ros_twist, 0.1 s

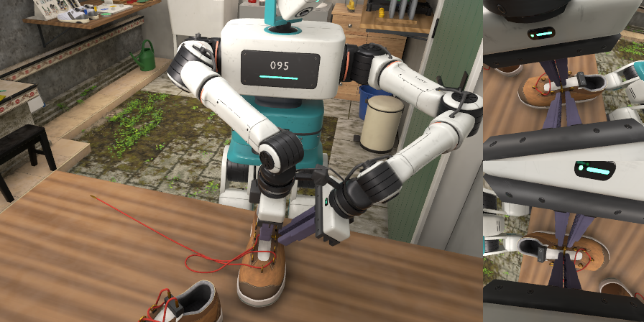R 496 6 104, -24 -8 -97, 97 1 -24, 4. L 492 51 98, -19 -59 -78, -97 -1 25, 10. Base. Camera 1118 31 695, -83 -11 -54, -14 99 1

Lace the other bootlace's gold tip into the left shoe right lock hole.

right_twist: {linear: {x: -0.010, y: 0.019, z: -0.017}, angular: {x: 0.38, y: -0.03, z: -0.13}}
right_gripper: {position: 0.000}
left_twist: {linear: {x: 0.003, y: -0.003, z: -0.021}, angular: {x: 0.38, y: 0.02, z: -0.10}}
left_gripper: {position: 0.010}
cmd_vel: {linear: {x: 0.000, y: 0.000}, angular: {z: 0.00}}
